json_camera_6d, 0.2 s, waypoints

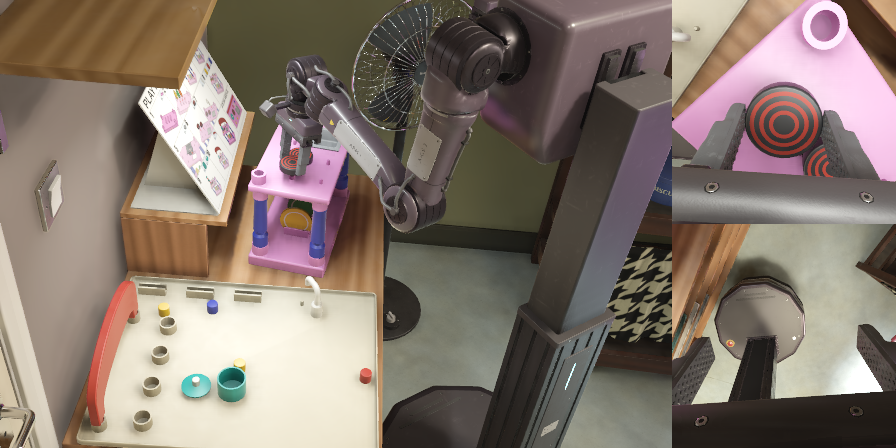R 349 -404 1762, -7 77 63, 85 -29 44, 110. L -93 -135 1680, -17 80 57, -55 -56 62, 57. Base. Camera 1995, 7 -77 -63
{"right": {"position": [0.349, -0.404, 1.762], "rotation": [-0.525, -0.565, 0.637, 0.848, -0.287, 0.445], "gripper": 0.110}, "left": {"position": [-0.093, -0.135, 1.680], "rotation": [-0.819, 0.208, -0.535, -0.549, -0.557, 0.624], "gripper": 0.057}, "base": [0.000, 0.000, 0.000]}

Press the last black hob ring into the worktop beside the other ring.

{"right": {"position": [0.350, -0.404, 1.762], "rotation": [-0.525, -0.564, 0.637, 0.848, -0.288, 0.444], "gripper": 0.110}, "left": {"position": [-0.094, -0.124, 1.687], "rotation": [-0.819, 0.208, -0.535, -0.549, -0.556, 0.624], "gripper": 0.046}, "base": [0.000, 0.000, 0.000]}
